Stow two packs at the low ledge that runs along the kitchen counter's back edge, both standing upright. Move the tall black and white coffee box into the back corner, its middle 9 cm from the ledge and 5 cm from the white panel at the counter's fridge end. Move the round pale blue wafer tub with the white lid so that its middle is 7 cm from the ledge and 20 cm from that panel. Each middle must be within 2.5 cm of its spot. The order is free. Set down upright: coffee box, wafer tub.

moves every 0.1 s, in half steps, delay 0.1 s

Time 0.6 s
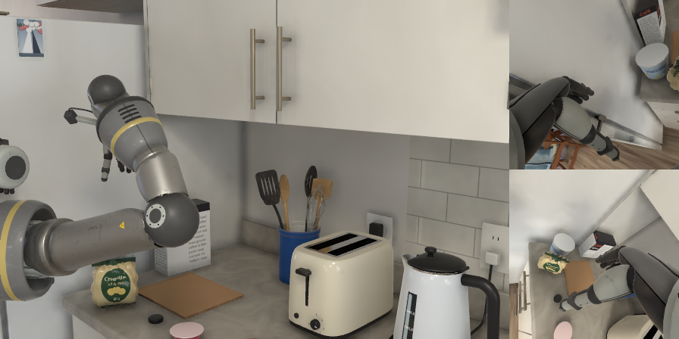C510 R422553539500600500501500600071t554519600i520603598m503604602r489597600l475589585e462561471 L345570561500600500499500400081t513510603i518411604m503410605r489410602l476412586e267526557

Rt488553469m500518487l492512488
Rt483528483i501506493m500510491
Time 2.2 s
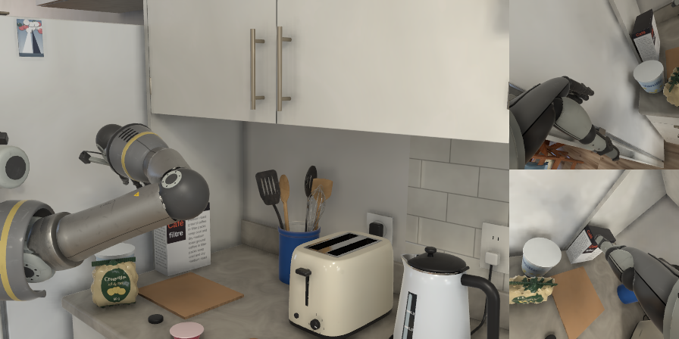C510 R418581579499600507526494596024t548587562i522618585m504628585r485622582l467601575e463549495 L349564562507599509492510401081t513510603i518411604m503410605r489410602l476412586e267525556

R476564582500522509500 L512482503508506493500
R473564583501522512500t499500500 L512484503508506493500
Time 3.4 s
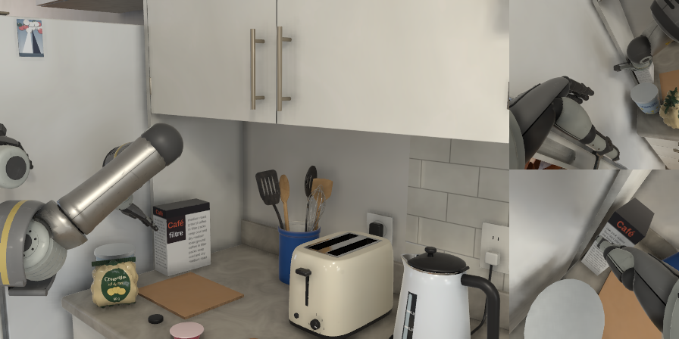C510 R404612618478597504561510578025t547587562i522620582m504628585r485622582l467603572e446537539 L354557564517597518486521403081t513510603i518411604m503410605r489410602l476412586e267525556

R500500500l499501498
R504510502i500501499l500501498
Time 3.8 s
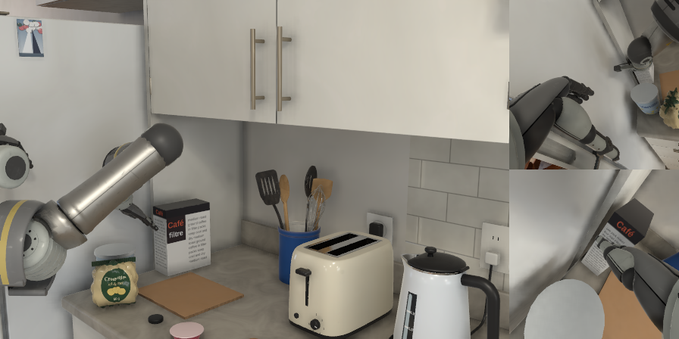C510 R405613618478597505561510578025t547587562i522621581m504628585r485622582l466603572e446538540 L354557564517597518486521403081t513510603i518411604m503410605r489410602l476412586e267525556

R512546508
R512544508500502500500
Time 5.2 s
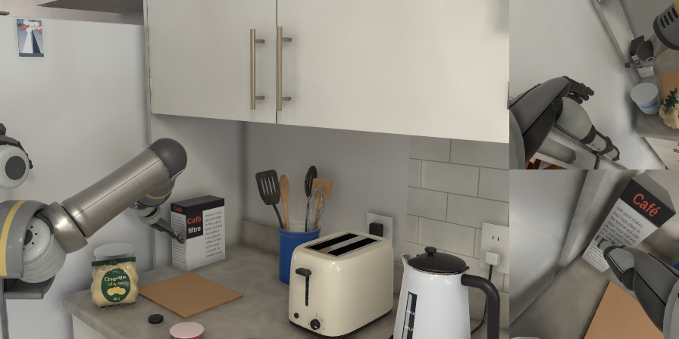C510 R424626635478597505562510577025t547587562i522621581m503628587r485622582l466603572e447548549 L354557564517597518486521403081t513510603i518411604m503410605r489410602l476412586e267525556

R551500550l500501498
R551500550501500498500
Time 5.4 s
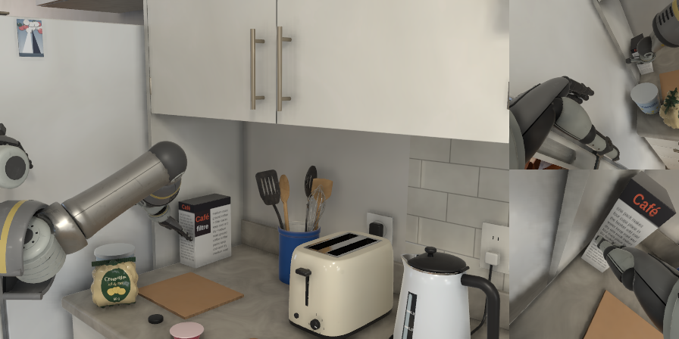C510 R429626641478597505562510577025t547587562i522621581m503628587r485622582l466604571e446550551 L354557564517597518486521403081t513510603i518411604m503410605r489410602l476412586e267525556

R548500548
R543500543m500503496l500501499
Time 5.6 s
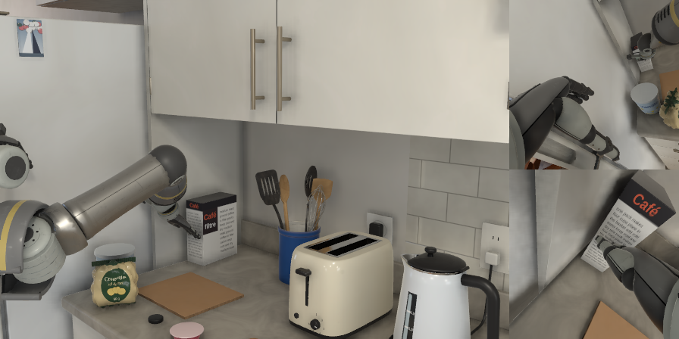C510 R435626646479598505562510577024t547587562i522621581m503627588r485622582l467603572e445553554 L354557564517597518486521403081t513510603i518411604m503410605r489410602l476412586e267525556

R538500536m500504495
R531500528
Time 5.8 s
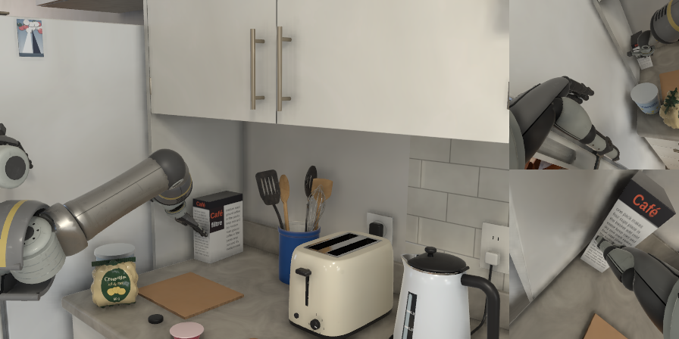C510 R439626651479598505562510577024t547587562i522621581m503627588r485622582l467603572e444555556 L354557564517597518486521403081t513510603i518411604m503410605r489410602l476412586e267525556

R523500522m501503496l500501498
R515500514
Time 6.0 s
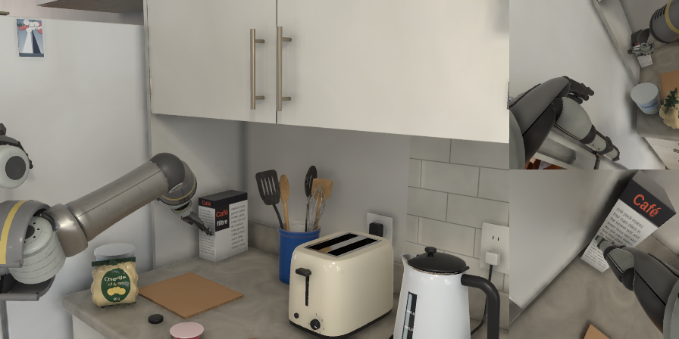C510 R442626653479598505562510577025t547587562i522621581m503628587r485622582l467604571e444557558 L354557564517597518486521403081t513510603i518411604m503410605r489410602l476412586e267525556

Rm501503496
Rl500501499
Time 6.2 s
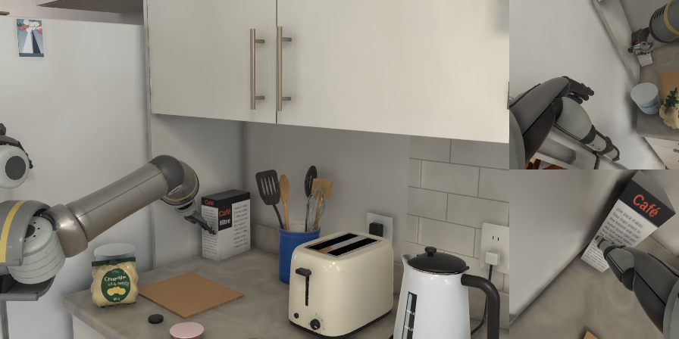C510 R443626655479598505563510577025t547587562i522621581m504628586r485622582l467603572e444558558 L354557564517597518486521403081t513510603i518411604m503410605r489410602l476412586e267525556

hold
hold
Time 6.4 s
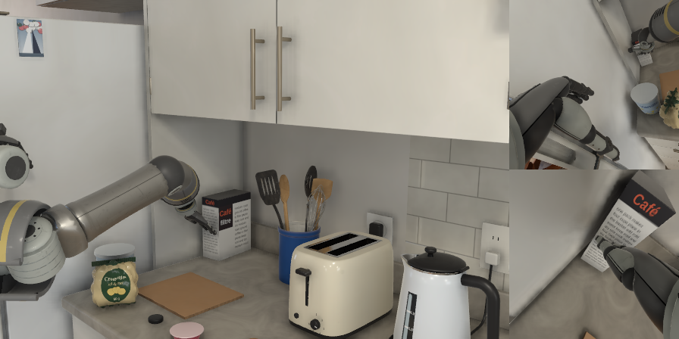C510 R443627655479598505563510577025t547587562i522621581m504628586r485622582l467603572e444558558 L354557564517597518486521403081t513510603i518411604m503410605r489410602l476412586e267525556

R491498491502500501500l499501498
R477496475505502503500
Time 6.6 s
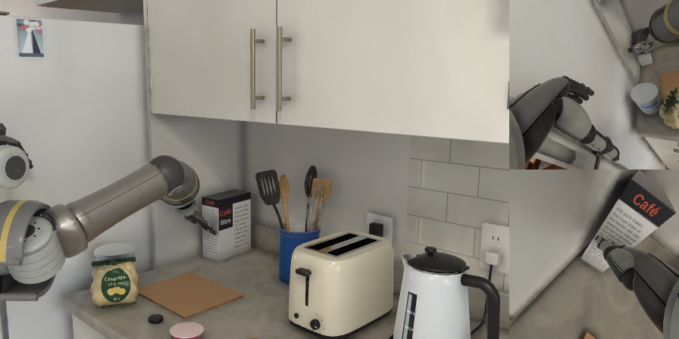C510 R443626654479598505563510577025t547587562i522621581m504629585r485622582l467604571e444557558 L354557564517597518486521403081t513510603i518411604m503410605r489410602l476412586e267525556

R458494455508502506500m500500501e522472460
R442488441510502507500m499498502l500501499e527470449
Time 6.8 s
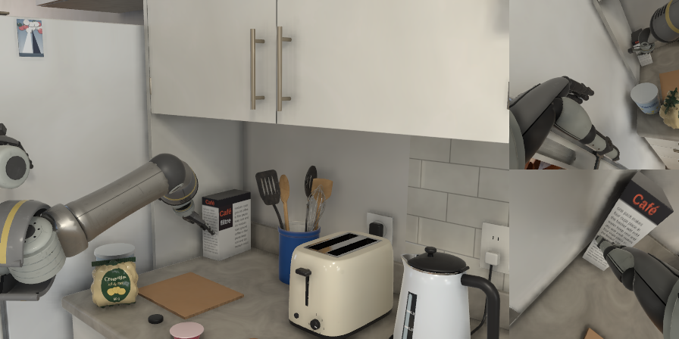C510 R440626651477597508563508577026t547587562i522621581m504631583r485622582l466603572e446554553 L354557564517597518486521403081t513510603i518411604m503410605r489410602l476412586e267525556

R433482432512504508500l500501499
R428478429512504508500
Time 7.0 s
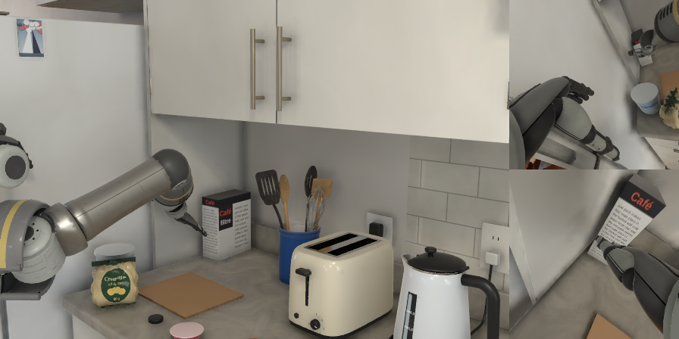C510 R433624644475596513564507577025t547587562i522621581m504629585r485622582l466603572e449550547 L354557564517597518486521403081t513510603i518411604m503410605r489410602l476412586e267524556

R426478428511502510500l500501498
R426476428511502510500
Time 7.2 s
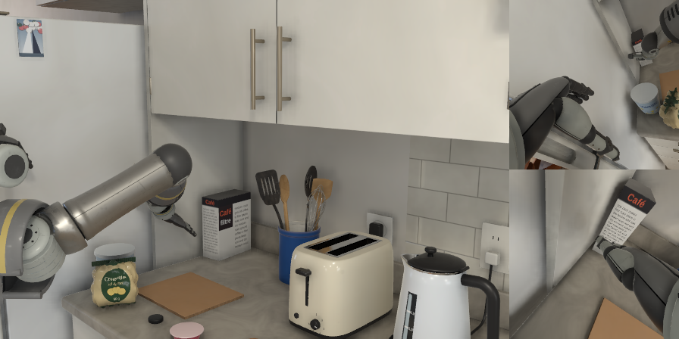C510 R425621636472594517564505576025t547587562i522621581m503629585r485622582l466604571e452548542 L354557564517597518486521403081t513510603i518411604m503410605r489410602l476412586e267524556

R427474426512502508500
R424474427512504508500l500501499e520502463
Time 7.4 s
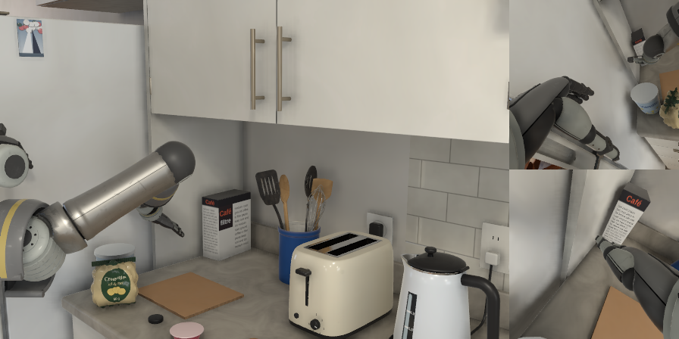C510 R417619628469593522565503576025t547587562i522621581m503629585r485622582l467603572e454547537 L354557564517597518486521403081t513510603i518411604m503410605r489410602l476412586e267524556

R427478431511504510500l500501499
R434484439511502510500
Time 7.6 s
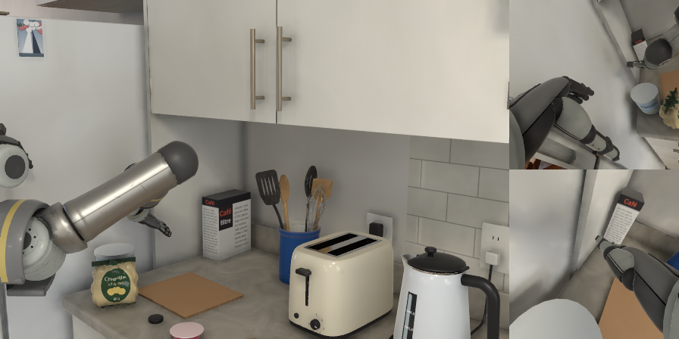C510 R408616620467590527566502575025t547587562i522621581m503629585r485622582l467603572e456548534 L354557564517597518486521403081t513510603i518411604m503410605r489410602l476412586e267525556

R445490449512502508500l500501498
R458496459510502507500
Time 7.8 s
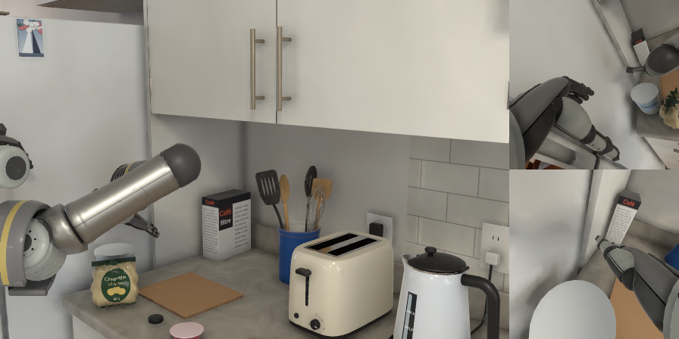C510 R401614614464588532567501575025t547587562i522621581m503629585r485622582l467604571e457548532 L354557564517597518486521403081t513510603i518411604m503410605r489410602l476412586e267525556

R474500476
R491502491501500503500l499501499
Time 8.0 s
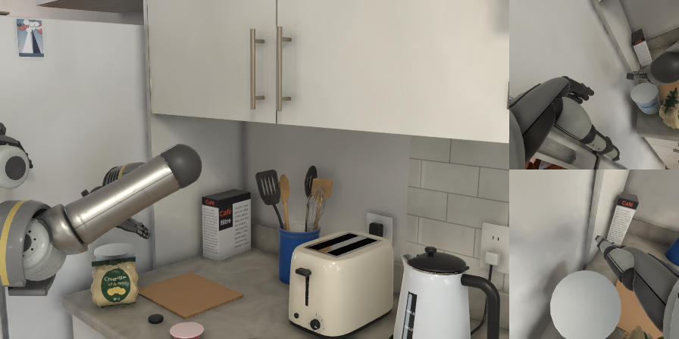C510 R397613610462586535567500574025t547587562i522621581m503629585r485622582l467603572e457548532 L354557564517597518486521403081t513510603i518411604m503410605r489410602l476412586e267525556

hold
hold
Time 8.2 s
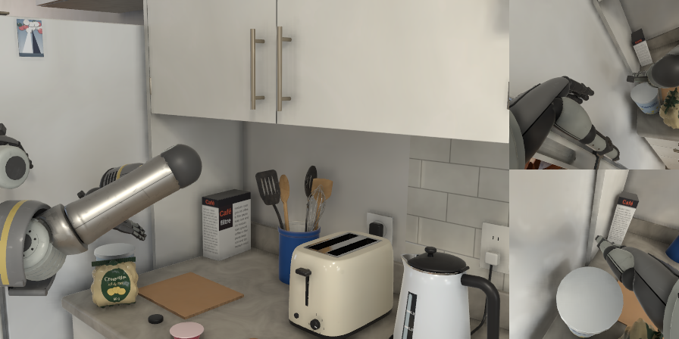C510 R397614609462585535567500574025t547587562i522621581m503629585r485622582l467603572e457548532 L354557564517597518486521403081t513510603i518411604m503410605r489410602l476412586e267525556

Ri500501498l500501499
R499500502t505498501i500500499m500500501
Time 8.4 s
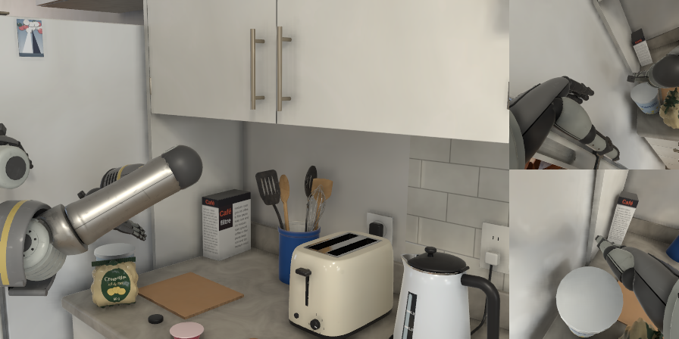C510 R397613609462585535567500574025t547587562i522621581m503629585r485622582l466604571e457548532 L354557564517597518486521403081t513510603i518411604m503410605r489410602l476412586e267525556

Rt521479509i499498502m500497502r501499500
Rt523451524i497496504m500492505r502497502l502500500
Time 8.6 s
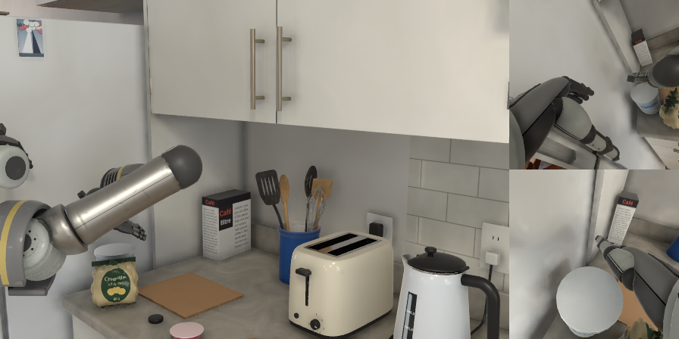C510 R397614609462585535567500574026t550586563i522620582m503629585r485622582l466604570e457548532 L354557564517597518486521403081t513510603i518411604m503410605r489410602l476412586e267525556

Rt503424532i496494504m500488504r503493504l505500500
Rt465412524i497493504m500486503r503493504l506501499
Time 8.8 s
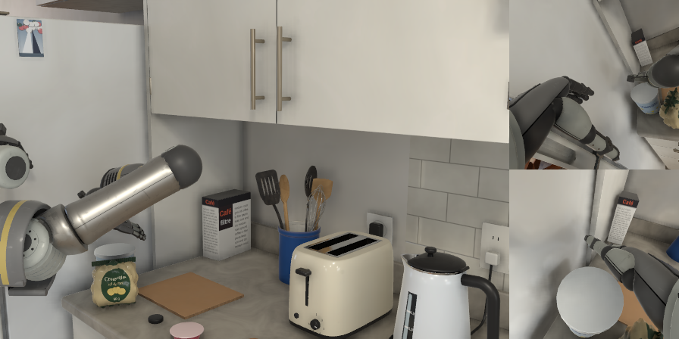C510 R397614609462585535567500574049t569558578i520616587m503623589r486619584l467604571e457548532 L354557564517597518486521403081t513510603i518411604m503410605r489410602l476412586e267525556

Rt445426506r503496502l506501499
Rt457455493m500495500r502496501
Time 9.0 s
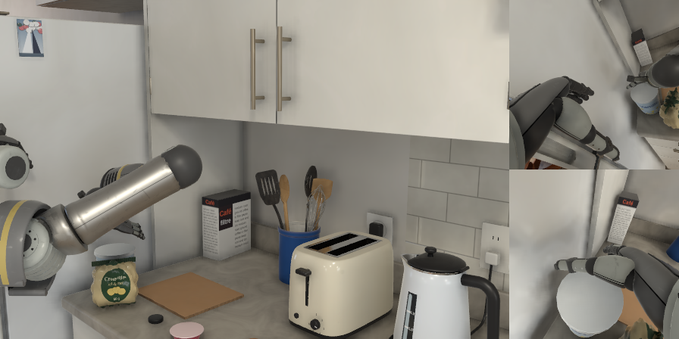C510 R397614609462585535567500574081t548501599i518611589m503613591r488614587l472605570e457548532 L354557564517597518486521403081t513510603i518411604m503410605r489410602l476412586e267525556

Rt477479490
Rt491492493
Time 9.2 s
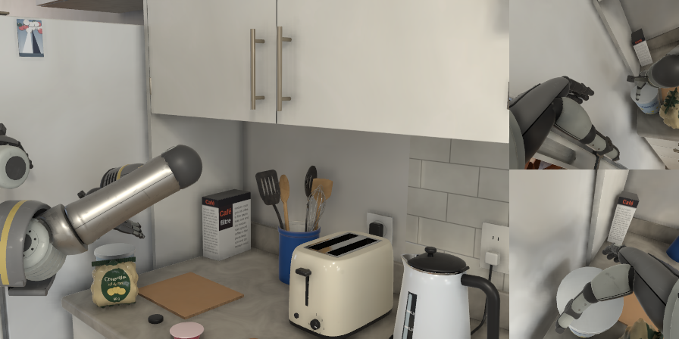C510 R397614609462585535567500574081t519473594i518610590m503611591r490612587l473605570e457548532 L354557564517597518486521403081t513510603i518411604m503410605r489410602l476412586e267525556

Rt495497497
R500510500t498499499
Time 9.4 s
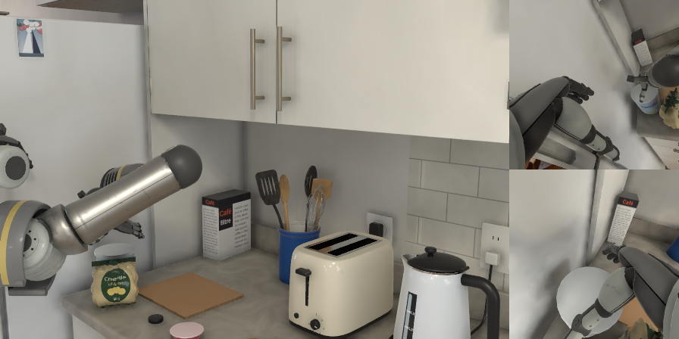C510 R397614609462585535567500574081t514469589i518610590m503611591r490611587l474605570e457548532 L354557564517597518486521403081t513510603i518411604m503410605r489410602l476412586e267525556

R501524498
R501532498498500499500
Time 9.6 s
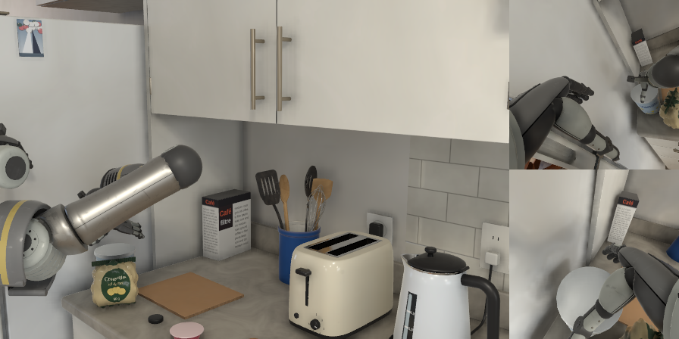C510 R397615609462585535567500574081t512469589i518610590m503611591r490611587l474605570e457549533 L354557564517597518486521403081t513510603i518411604m503410605r489410602l476412586e267525556

R502532501
R502528501
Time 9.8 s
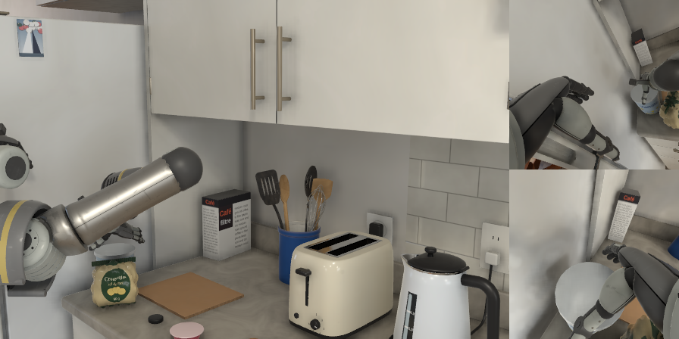C510 R397619609462586534567500574081t513469589i518610590m503611591r490611587l474605570e457550535 L354557564517597518486521403081t513510603i518411604m503410605r489410602l476412586e267525556

R501520498
R501512498
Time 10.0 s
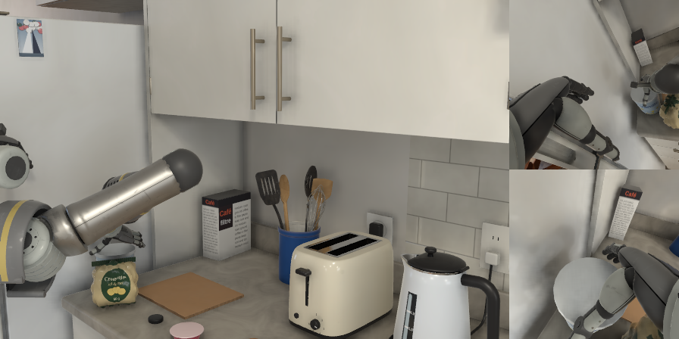C510 R397622609462586534567500574081t513469589i518610590m503611591r490611587l474605570e457552536 L354557564517597518486521403081t513510603i518411604m503410605r489410602l476412586e267525556

hold
R500502500
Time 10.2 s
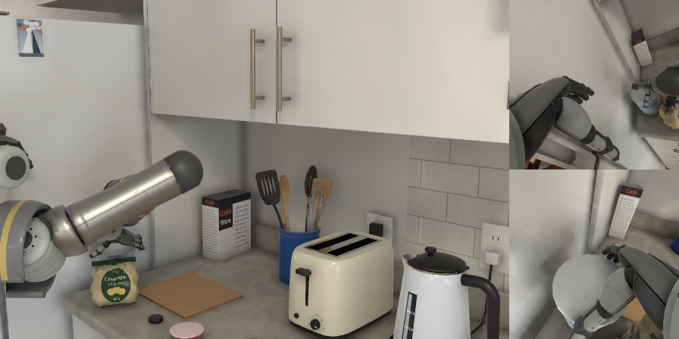C510 R397622609462586534567500574081t513469589i518610590m503611591r490611587l474605570e457552536 L354557564517597518486521403081t513510603i518411604m503410605r489410602l476412586e267525556

hold
Rm500499500
Rt500503503i500496503m500496503r500496503l501498503
Rt500507506i500493506m500493506r500493506l502495506
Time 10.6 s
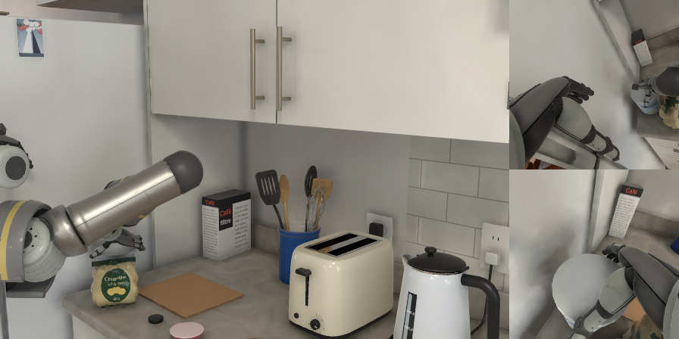C510 R397623609462586534567500574081t513469589i518610590m503610591r490611588l474605570e457552536 L354557564517597518486521403081t513510603i518411604m503410605r489410602l476412586e267525556

Rt500510508i500490508m500490508r500490508l502492508
Ri500489508m500489508r500489508l501491509
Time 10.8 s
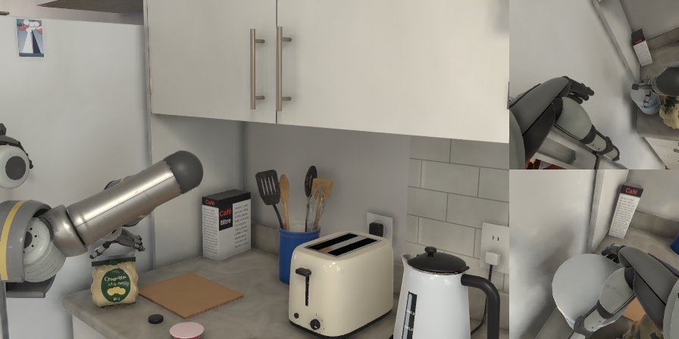C510 R397623609462586534567500574081t513472593i518605594m503606595r490606592l475602574e457552536 L354557564517597518486521403081t513510603i518411604m503410605r489410602l476412586e267525556

Rt500499499i500498501m500494504r500494504l501495505
Rt500510504i499491503m500497499
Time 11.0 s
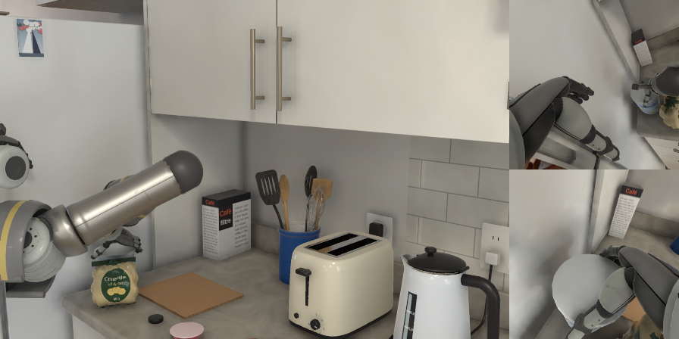C510 R397622609462586535567500574081t513476596i519603596m503600600r490599597l476596579e457552536 L354557564517597518486521403081t513510603i518411604m503410605r489410602l476412586e267525556

Rt500527510i498483505m500494499
Rt502541512i498477507m500491501
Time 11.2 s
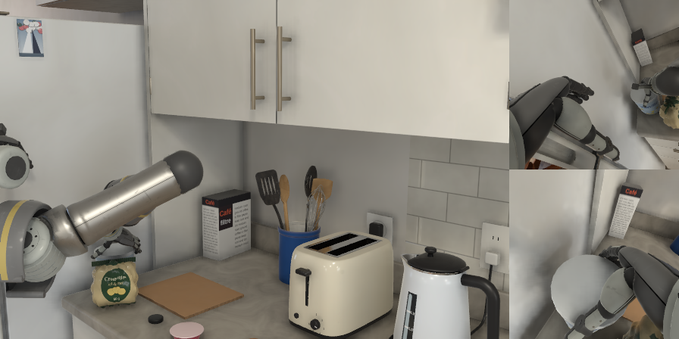C510 R397622609462586534567500574081t514477596i519601596m503599599r490598597l476595580e457552536 L354557564517597518486521403081t513510603i518411604m503410605r489410602l476412586e267525556

Ri498477507m500490502
Rt501542507i499471508m501485504r500497502l500498502
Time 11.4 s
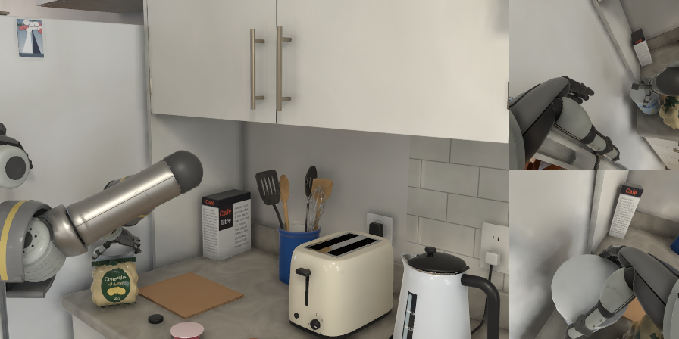C510 R397622609462586534567500574081t515481599i518601596m503599598r490598597l477595580e457552536 L354557564517597518486521403081t513510603i518411604m503410605r489410602l476412586e267525556

Ri499470509m502484504r500495503l500496503
R499502502501500498500t498540506
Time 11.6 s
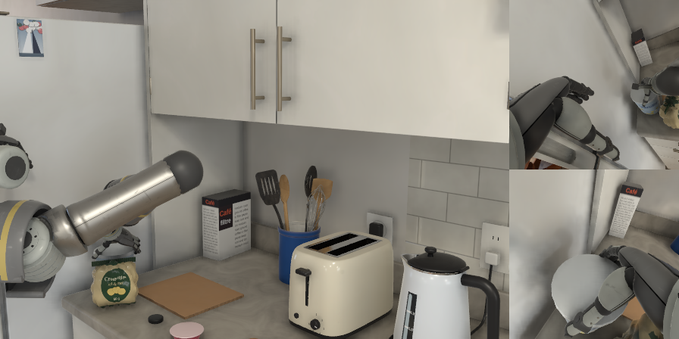C510 R397622609461586534567501574081t515483600i519602596m502599599r490597598l477594581e457552536 L354557564517597518486521403081t513510603i518411604m503410605r489410602l476412586e267525556

R499502502i498468509m502483504r500493502
hold
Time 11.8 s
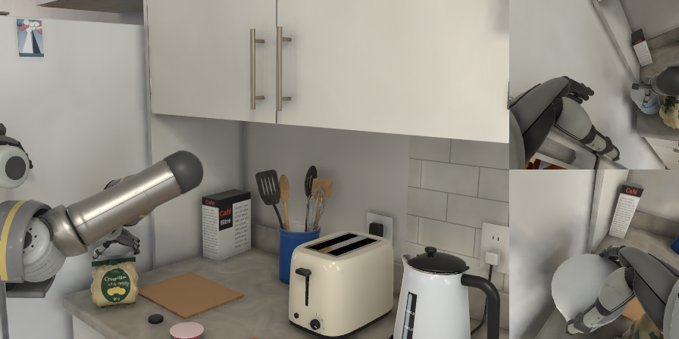C510 R397622609462586534567500574081t515484600i519602596m502600599r490597599l477592583e457552536 L354557564517597518486521403081t513510603i518411604m503410605r489410602l476412586e267525556

R501500503
R499498502
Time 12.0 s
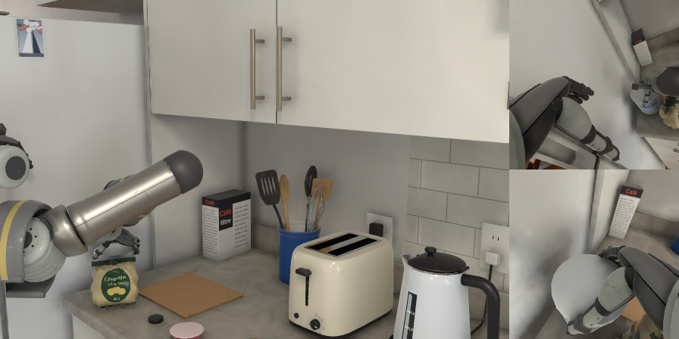C510 R397622609462586534567500574081t514483600i519601597m502599600r489595599l477591583e457552536 L354557564517597518486521403081t513510603i518411604m503410605r489410602l476412586e267525556

R500496500t498538506r501496502
R500492500500502500500
R500490500500504500500
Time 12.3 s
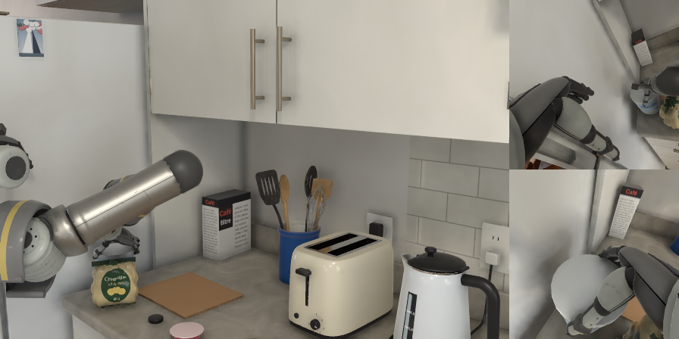C510 R397622609462586534567500574081t513483600i519601597m502598600r489595599l477591583e457551536 L354557564517597518486521403081t513510603i518411604m503410605r489410602l476412586e267525556

R502484501500508500500t499538506m503483503r501494502
R503480504500514500500
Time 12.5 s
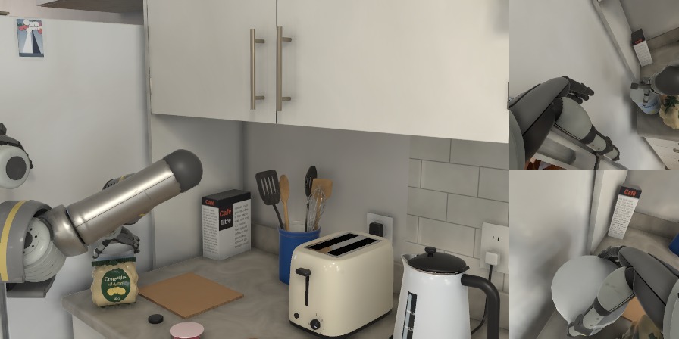C510 R397621609463586535569500573081t512483600i519601597m502598600r490595599l477591583e456550536 L354557564517597518486521403081t513510603i518411604m503410605r489410602l476412586e267525556

R509478509500518500500
R518476513500522500500
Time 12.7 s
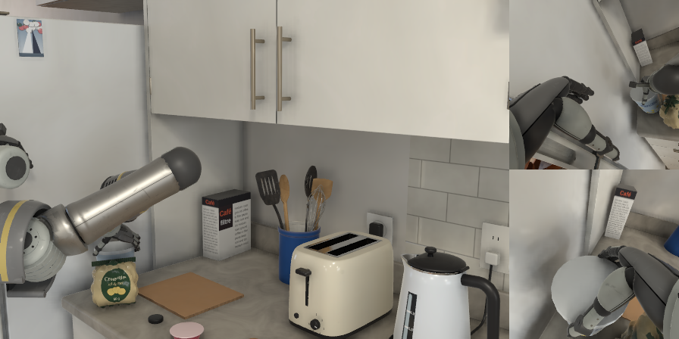C510 R398619610465586537573500568081t512482599i520600598m503598600r490594599l477591583e455548537 L354557564517597518486521403081t513510603i518411604m503410605r489410602l476412586e267525556

R534478521500528500500
R547480532501532498500t501538506i496470507
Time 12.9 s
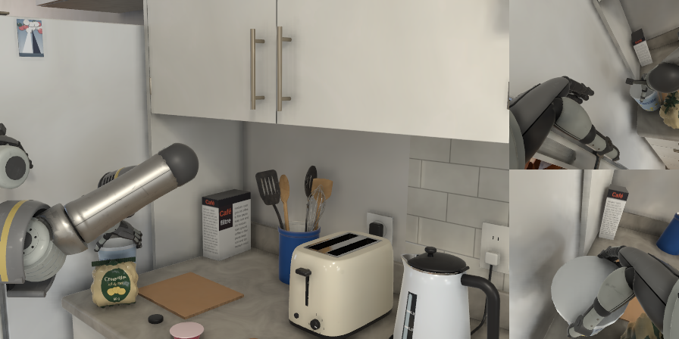C510 R400616612468586540579500561081t512482599i520600598m503598600r490594599l477591583e454547537 L354557564517597518486521403081t513510603i518411604m503410605r489410602l476412586e267525556

R559484540501532498500
R568490542500530500500
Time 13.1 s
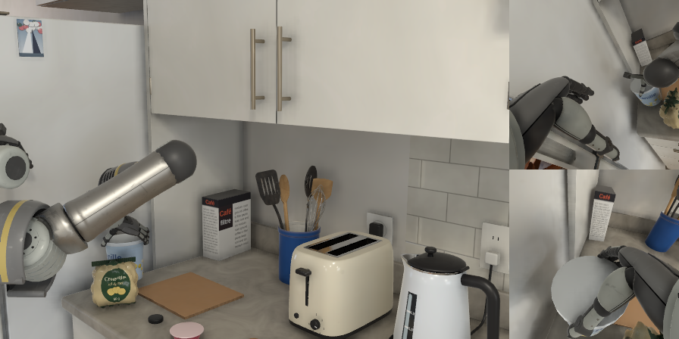C510 R406614616474586544586500551081t512482599i519600598m503598600r490594599l477591583e453546538 L354557564517597518486521403081t513510603i518411604m503410605r489410602l476412586e267525556

R574496540500528500500
R576498541501526498500
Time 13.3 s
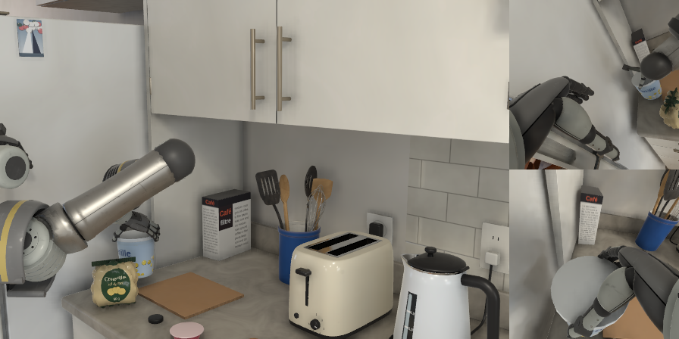C510 R414614621479586547591500541081t512482599i519600598m503597600r490594599l477591583e453546538 L354557564517597518486521403081t513510603i518411604m503410605r489410602l476412586e267525556

R576500541501524498500t501537507
R575500539500524500500e501514512
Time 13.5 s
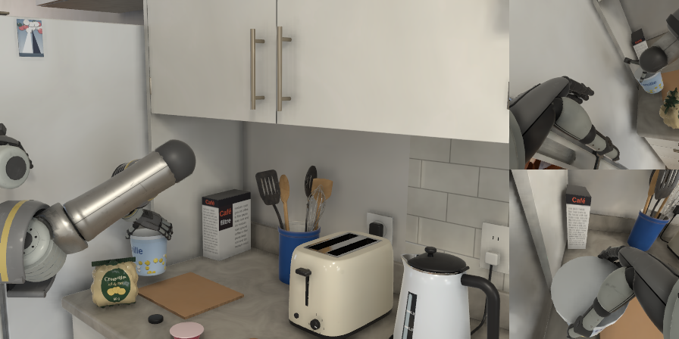C510 R423614626484586549595499532081t512482599i519599598m503597600r490594600l477591583e452547540 L354557564517597518486521403081t513510603i518411604m503410605r489410602l476412586e267525556

R575500537500522500500
R578502536500520500500
